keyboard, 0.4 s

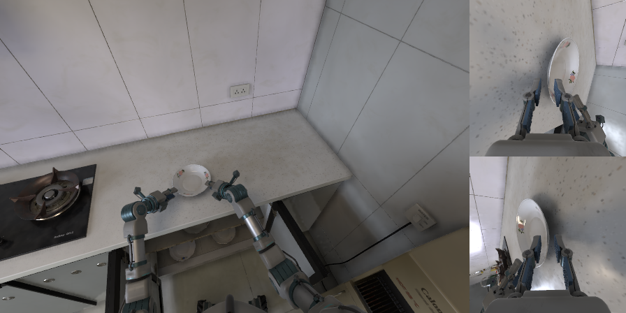R -112 831 540, -56 60 57, 60 77 -22, 24. L -283 829 497, 35 60 72, 44 -78 44, 24. Base. Camera 1279, 0 75 66, 100 0 0

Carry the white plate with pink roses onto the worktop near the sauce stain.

R> d43 r48 s33 z45 L> a29 r48 s47 z45
